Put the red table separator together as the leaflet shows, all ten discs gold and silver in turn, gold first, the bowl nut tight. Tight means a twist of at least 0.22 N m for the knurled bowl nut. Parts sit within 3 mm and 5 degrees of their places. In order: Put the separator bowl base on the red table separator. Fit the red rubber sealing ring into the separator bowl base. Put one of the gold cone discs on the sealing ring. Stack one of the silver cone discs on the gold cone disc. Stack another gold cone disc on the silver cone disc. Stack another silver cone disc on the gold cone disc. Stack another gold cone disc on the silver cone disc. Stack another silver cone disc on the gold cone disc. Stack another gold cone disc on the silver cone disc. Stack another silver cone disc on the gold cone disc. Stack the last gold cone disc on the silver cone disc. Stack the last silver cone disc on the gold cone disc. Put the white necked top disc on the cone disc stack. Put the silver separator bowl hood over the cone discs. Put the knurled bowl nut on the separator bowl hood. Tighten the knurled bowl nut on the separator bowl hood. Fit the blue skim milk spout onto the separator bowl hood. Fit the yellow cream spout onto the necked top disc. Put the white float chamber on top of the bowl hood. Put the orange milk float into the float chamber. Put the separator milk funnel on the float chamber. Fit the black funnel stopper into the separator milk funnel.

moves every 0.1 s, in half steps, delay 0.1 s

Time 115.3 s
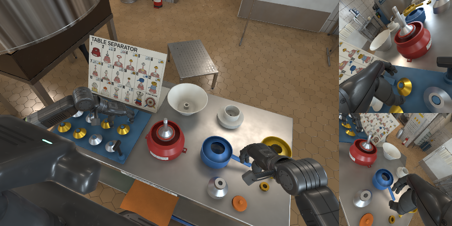C553 R565655312500600501488499599026t515526624i524567625m507567625r490541566l479540559e582611212 L448687377500600499407500462069t515495625i524411625m506412626r490460566l479461560e357654337

hold
L500512500
L500526500
L500536500
L498536501502500499500
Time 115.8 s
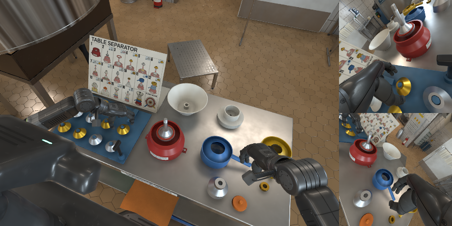C553 R565655312500600501488499599026t515526624i524567625m507567625r490541566l479540559e582611212 L448689378500600499407500462069t515495625i524411625m506412626r490460566l479461560e357655336

L500532500
L500524500
L500514500
hold
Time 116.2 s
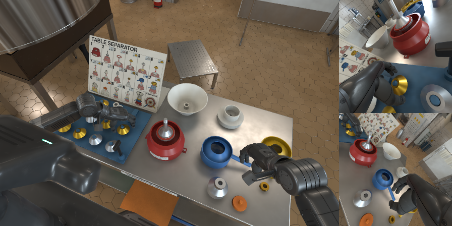C553 R565655312500600501488499599026t515526624i524567625m507567625r490541566l479540559e582611212 L448697378500600500407500462069t515495625i524411625m506412626r490460566l479461560e357657334

hold
hold
L497498499t500495500i500505500m500505500
hold
Li500505500m500505500
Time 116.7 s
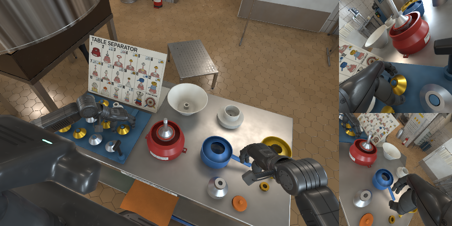C553 R565655312500600501488499599026t515526624i524567625m507567625r490541566l479540559e582611212 L448697377500600500407500463066t515494625i524412625m506413626r490460566l479461560e357658334

Lt500496500i500504500m500503500
Lt500498500i500501500m500502499r500500499l500500499
Lt500497500i500501500m500502499r500500498l500500498
Li500501500m500502500r500500497l500500498
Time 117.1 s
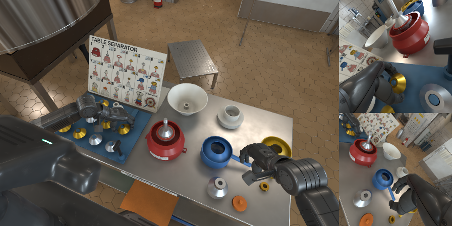C553 R565655312500600501488499599026t515526624i524567625m507567625r490541566l479540559e582611212 L448697377500600500407500463056t515489625i524418625m506419625r490460566l479461559e357658334

Lt500499500m500501500r500500501l500500501
Lm500499500
hold
hold
hold
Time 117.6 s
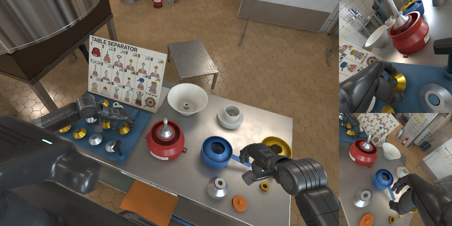C553 R565655312500600501488499599026t515526624i524567625m507567625r490541566l479540559e582611212 L448697377500600500407500462054t515488625i524419625m506419625r490460566l478461560e357658334

Lt500506500i500494500m500494500
Lt500507500i500493500m500493500
Li500494500
hold
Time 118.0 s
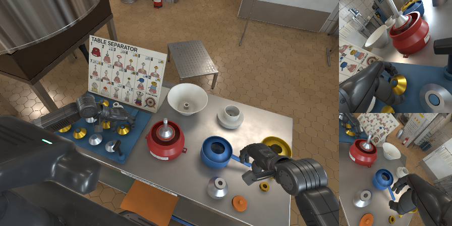C553 R565655312500600501488499599026t515526624i524567625m507567625r490541566l479540559e582611212 L448697377500600500407500462066t515493625i524413625m506413625r490460566l478461560e357658334

hold
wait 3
L500476500
L500456500
L499450503
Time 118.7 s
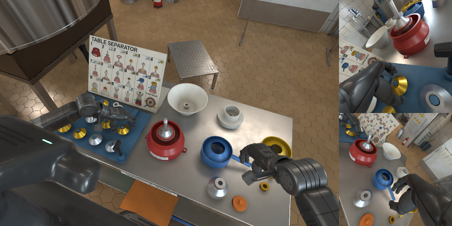C553 R565655312500600501488499599026t515526624i524567625m507567625r490541566l479540559e582611212 L448694377500600500407500463068t515495625i524411625m506412625r490460566l478461560e357657334

L498460501
L500476500
L499490498
hold
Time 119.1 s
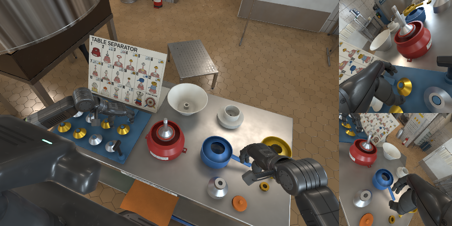C553 R565655312500600501488499599026t515526624i524567625m507567625r490541566l479540559e582611212 L448687378500600500407500462068t515495625i524411625m506412625r490460566l478461560e357654336

hold
L498512501
L499526503
L500534500
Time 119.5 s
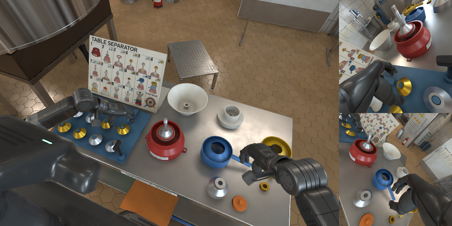C553 R565655312500600501488499599026t515526624i524567625m507567625r490541566l479540559e582611212 L448688378500600500407500462068t515495625i524411625m506412625r490460566l478461560e357655336

L498536501
L498532501
L498524501
L500514500
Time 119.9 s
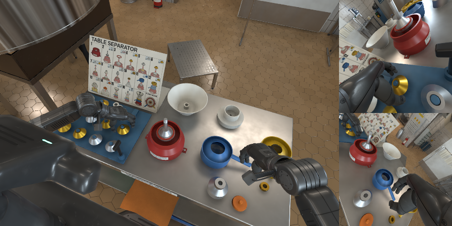C553 R565655312500600501488499599026t515526624i524567625m507567625r490541566l479540559e582611212 L448695378500600500407500463068t515495625i524411625m506412625r490460566l478461560e357657334

L500504500501500502500
hold
hold
Lt500498500i500502500m500503500
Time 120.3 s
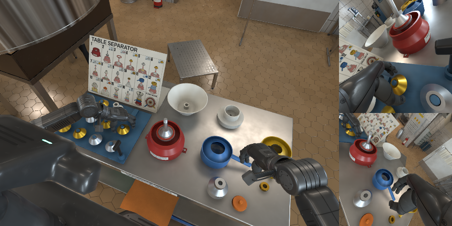C553 R565655312500600501488499599026t515526624i524567625m507567625r490541566l479540559e582611212 L448697378499600500407500462068t515495625i524411625m506412625r490460566l478461560e357658334

Lt500496500i500505500m500505500
L499498498t500496500m500505500
Lt500496500i500505500m500504500
Lt500496500
Lt500498500i500501500r500500499l501500499
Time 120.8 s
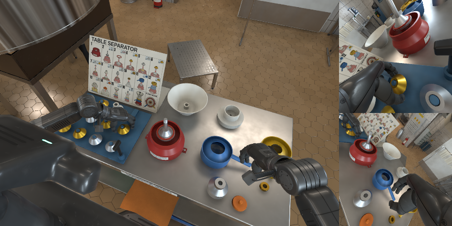C553 R565655312500600501488499599026t515526624i524567625m507567625r490541566l479540559e582611212 L448697377499600500407500463060t515491625i524416625m506417625r490460566l478461560e357658334

Lt500498500i500501500m500502500r500500498l501500498
Lt500499500m500501500r499500500l501500500
Lt500498500i500502500m500501500r500500499l500500499
Lt500499500i500501500m500499500r500500501l500500501
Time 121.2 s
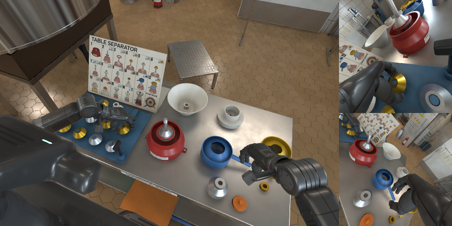C553 R565655312500600501488499599026t515526624i524567625m507567625r490541566l479540559e582611212 L448697377499600500407500463054t515488625i524419625m506419625r490460565l479461559e357658334

Li500499500
Li500499500
hold
hold
Lt500506500i500494500m500494500
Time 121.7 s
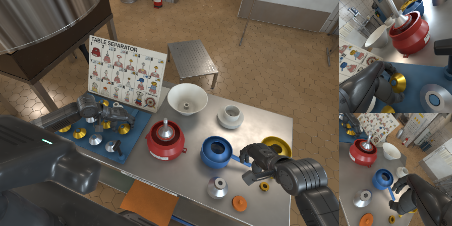C553 R565655312500600501488499599026t515526624i524567625m507567625r490541566l479540559e582611212 L448697377499600500407500462054t515488625i524419625m506418625r490460566l479461560e357658334

Lt500508500i500493500m500493500
Li500494500
Lt500503500
hold
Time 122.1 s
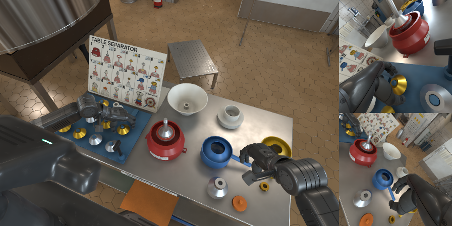C553 R565655312500600501488499599026t515526624i524567625m507567625r490541566l479540559e582611212 L448697377499600500407500462069t515496625i524411626m506412625r490460566l479461560e357658334

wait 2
L498478501
L498458501
L498450501
L498458501
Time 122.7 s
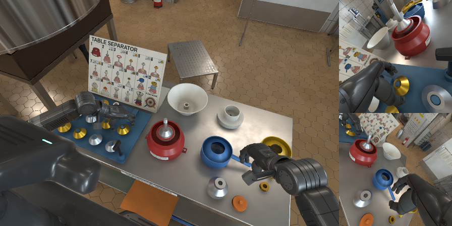C553 R565655312500600501488499599026t515526624i524567625m507567625r490541566l479540559e582611212 L448692378499600500407500463069t515496625i524411626m506412625r490460566l479461560e357656335

L498474501
L500490500
hold
hold
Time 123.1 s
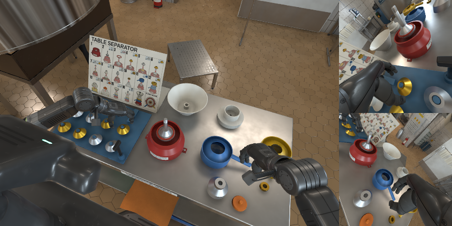C553 R565655312500600501488499599026t515526624i524567625m507567625r490541566l479540559e582611212 L448687378499600500407500462069t515496625i524411626m506412625r490460566l479461560e357654337

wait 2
L498512501
L498526501
L500534500499500498500
L500534500
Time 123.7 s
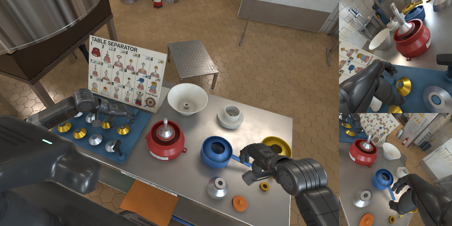C553 R565655312500600501488499599026t515526624i524567625m507567625r490541566l479540559e582611212 L448689378499600500407499462069t515496625i524411626m506412625r490460566l479461560e357655336

L497532499
L498524501
L500514500
hold
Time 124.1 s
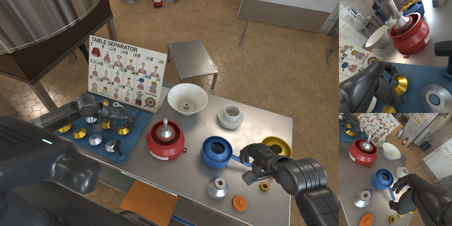C553 R565655312500600501488499599026t515526624i524567625m507567625r490541566l479540559e582611212 L448697378500600500407500462069t515496625i524411626m506412625r490460566l479461560e357657334

hold
hold
Lt500496500i500504500m500505500
hold
L498498501t500496500i500504500m500505500
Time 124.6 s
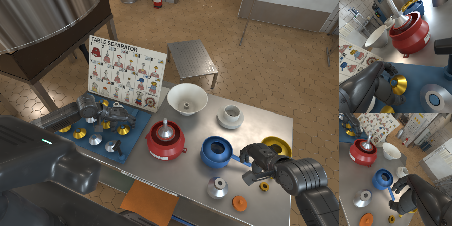C553 R565655312500600501488499599026t515526624i524567625m507567625r490541566l479540559e582611212 L448697378500600500407500462067t515495625i524412626m506413625r490460566l479461560e357658334

Lt500496500i500504500m500503500
hold
L500498500t500501500i500500499m500501500
Lt500498500i500501500m500502500r500500499l500500499
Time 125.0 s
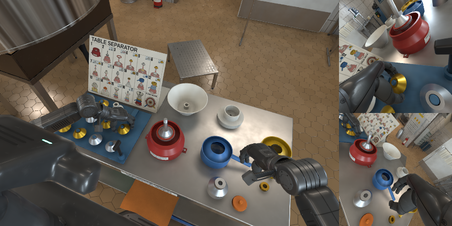C553 R565655312500600501488499599026t515526624i524567625m507567625r490541566l479540559e582611212 L448697378500600500407500462057t515490625i524418626m506418625r490460566l479461560e357658334

Lt500499500m500501500r500500501l501500500
Lt500498500i500502500m500501500r500500499l500500499
Lt500498500i500502500m500501500
Li500501500r500499500l500500501
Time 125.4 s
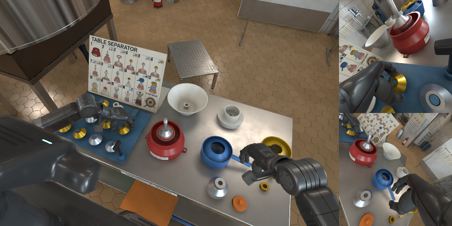C553 R565655312500600501488499599026t515526624i524567625m507567625r490541566l479540559e582611212 L448697378500600500407500462055t515489625i524419625m506419625r490460565l479461559e357658334

Li500499500m500499500r500500501l500500501
Li500499500
hold
hold
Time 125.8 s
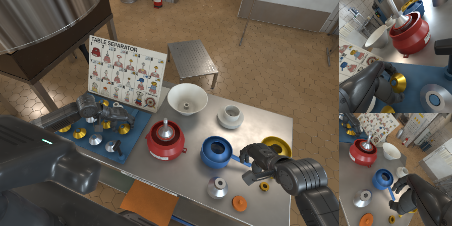C553 R565655312500600501488499599026t515526624i524567625m507567625r490541566l479540559e582611212 L448697378500600500407500462054t515488625i524419625m506419625r490460566l478461560e357658334

Lt500506500i500494500m500494500
Lt500507500i500493500m500493500
Li500494500m500494500
hold
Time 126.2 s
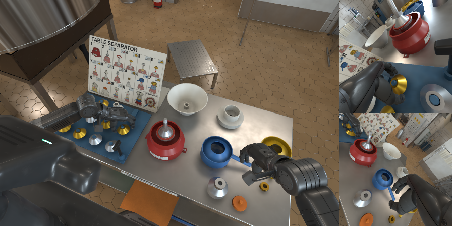C553 R565655312500600501488499599026t515526624i524567625m507567625r490541566l479540559e582611212 L448697378500600500407500462066t515493625i524413625m506413625r490460566l478461560e357658334

hold
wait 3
L498478501
L498458501
L498450501
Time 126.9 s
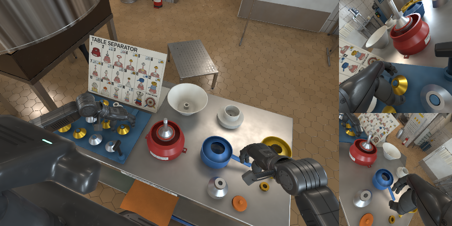C553 R565655312500600501488499599026t515526624i524567625m507567625r490541566l479540559e582611212 L448696377500600500407500463068t515495625i524411625m506411625r490460566l478461560e357657334

L499458498
L500474500
L498492501
hold
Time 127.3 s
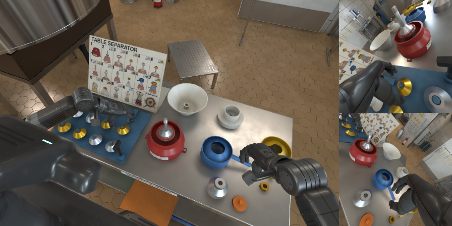C553 R565655312500600501488499599026t515526624i524567625m507567625r490541566l479540559e582611212 L448687378500600500407500462068t515495625i524411625m506411625r490460566l478461560e357654336

hold
L500510500
L500524500
L500534500
L499536498
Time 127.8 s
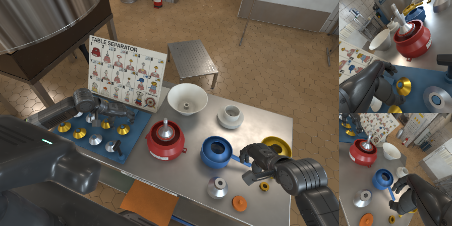C553 R565655312500600501488499599026t515526624i524567625m507567625r490541566l479540559e582611212 L448690378500600500407500462068t515495625i524411625m506411625r490460566l478461560e357655336

L499532498
L500524500
L500514500
hold
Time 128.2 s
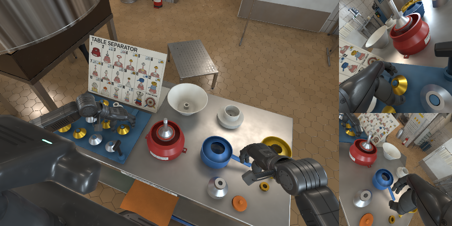C553 R565655312500600501488499599026t515526624i524567625m507567625r490541566l479540559e582611212 L448696377500600500407500462068t515495625i524411625m506411625r490460566l478461560e357657334

hold
L498498501
Lt500498500i500503500m500503500
Lt500496500i500505500m500505500
L498498501i500505500m500505500
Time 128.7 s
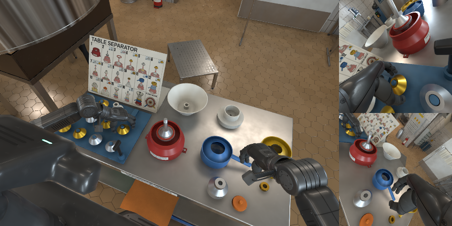C553 R565655312500600501488499599026t515526624i524567625m507567625r490541566l479540559e582611212 L448697377500600500407500462066t515494625i524413625m506413625r490460566l478461560e357658334

Lt500496500i500505500m500505500
Lt499496500i500503500m500503500
hold
Lt500498500i500502500m500501500r500500499l501500499
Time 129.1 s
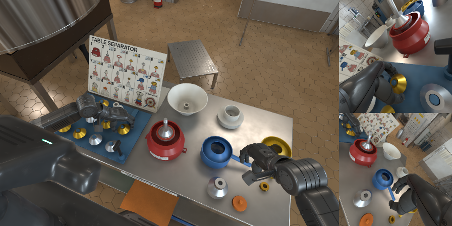C553 R565655312500600501488499599026t515526624i524567625m507567625r490541566l479540559e582611212 L448697378500600500407500462056t515489625i524418625m506418625r490460566l478461560e357658334

Lm500502500r500500498l501500498
Lt500498500r500500497
Li500502500m500502500l500499498
Li500501500m500500499
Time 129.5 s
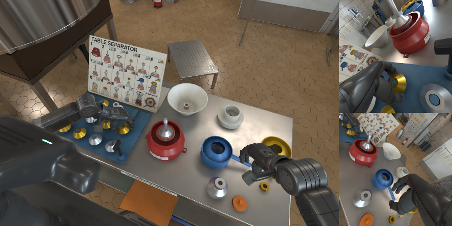C553 R565655312500600501488499599026t515526624i524567625m507567625r490541566l479540559e582611212 L448697378500600500407500462053t515488625i524420625m506420625r490460564l479461558e357658334

Lm500499500
Li500499500
Ll500500501
Lr500500501
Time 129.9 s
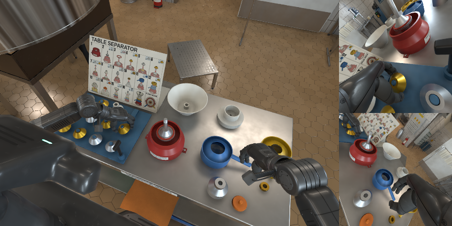C553 R565655312500600501488499599026t515526624i524567625m507567625r490541566l479540559e582611212 L448697378500600500407500462052t515487625i524420625m506420625r490460563l479460557e357658334

Lt500503500i500497500m500497500r500500502l500501503
Lt500508500i500492500m500492500r500500502l500500502
Lr500500502l500500501
Li500495500
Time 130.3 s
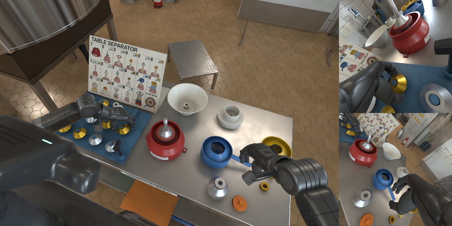C553 R565655312500600501488499599026t515526624i524567625m507567625r490541566l479540559e582611212 L448697378500600500407500462063t515492625i524414626m506414625r490460565l478461559e357658334

hold
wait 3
L500478500
L500456500
L498450501
